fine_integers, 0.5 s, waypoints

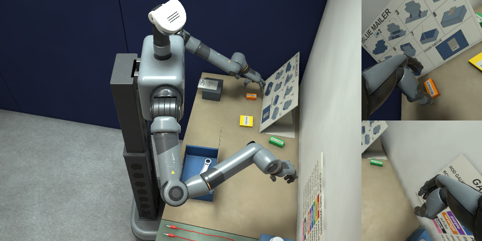R 529 -299 1105, 0 0 -100, 93 38 0, 32, tips 17 23 123, 26 71 125, 6 71 125, -15 71 121. L 514 424 892, 2 0 -100, -99 10 -2, 82, tips 16 3 123, 28 -96 125, 6 -96 124, -13 -40 66. Base. Camera 177 -1084 2406, -4 64 -77, 100 3 -2
52936,-29866,110486,17519,26038,-40,3155,1729,2258,12341,2567,7061,12480,560,7065,12472,-1475,7118,12079,51419,42375,89188,-20999,23250,-202,8241,1626,274,12338,2809,-9618,12483,560,-9615,12435,-1309,-3995,6634,0,0,0

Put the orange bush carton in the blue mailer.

52951,-29893,110472,17520,26041,-41,3189,1707,2237,12362,2578,7129,12479,560,7131,12467,-1520,7111,12083,51511,43218,82000,-20884,23308,-193,8194,1640,267,12342,2797,-9636,12480,560,-9591,12427,-1322,-4033,6606,1,0,-3
